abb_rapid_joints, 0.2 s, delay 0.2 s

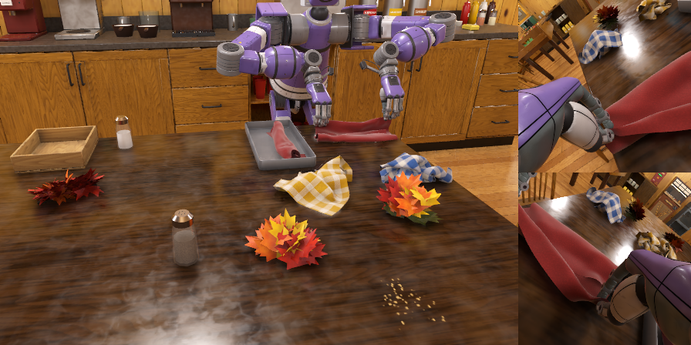R joints 110 42 -95 136 33 -89 92, 444 -71 787, 4 0 -100, 100 6 4, 0, tips 16 44 122, 20 57 124, 4 59 125, -12 55 122. L joints 133 54 -111 130 46 -69 85, 495 146 813, 1 0 -100, -100 5 -1, 0, tips 16 -42 123, 21 -56 125, 4 -54 124, -13 -50 122. Torso joints 295. Base. Camera 1755 -535 1258, -88 16 -44, 18 98 0
T_ROB_R: MoveAbsJ [110.2,42.4,-94.6,136.3,33.2,-89.3,92.4], vmax, fine, tool0;
T_ROB_R: g_MoveTo 0.0;
T_ROB_R: Set_thumb [15.6,43.6,121.7];
T_ROB_R: Set_index [20.4,57.4,124.3];
T_ROB_R: Set_middle [3.7,58.9,124.8];
T_ROB_R: Set_ring [-12.4,55.0,121.6];
T_ROB_L: MoveAbsJ [132.7,54.1,-110.8,129.9,45.7,-68.5,85.0], vmax, fine, tool0;
T_ROB_L: g_MoveTo 0.0;
T_ROB_L: Set_thumb [16.4,-41.9,123.0];
T_ROB_L: Set_index [21.3,-56.2,125.3];
T_ROB_L: Set_middle [3.8,-54.1,124.4];
T_ROB_L: Set_ring [-12.7,-49.9,121.6];
Set_torso [295.2];
Set_base [0.0,0.0,0.0];

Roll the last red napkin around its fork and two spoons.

T_ROB_R: MoveAbsJ [112.3,42.8,-92.1,134.3,37.0,-88.2,89.7], vmax, fine, tool0;
T_ROB_R: Set_thumb [16.9,53.5,117.6];
T_ROB_R: Set_index [20.1,49.6,121.4];
T_ROB_R: Set_middle [4.1,56.0,123.1];
T_ROB_R: Set_ring [-12.4,55.5,121.6];
T_ROB_L: MoveAbsJ [132.6,54.0,-110.7,129.7,45.8,-68.4,84.9], vmax, fine, tool0;
T_ROB_L: Set_thumb [17.3,-55.1,116.8];
T_ROB_L: Set_index [20.0,-45.4,121.3];
T_ROB_L: Set_middle [4.2,-50.1,122.5];
T_ROB_L: Set_ring [-12.7,-49.8,121.7];
Set_base [0.0,-0.1,0.0];
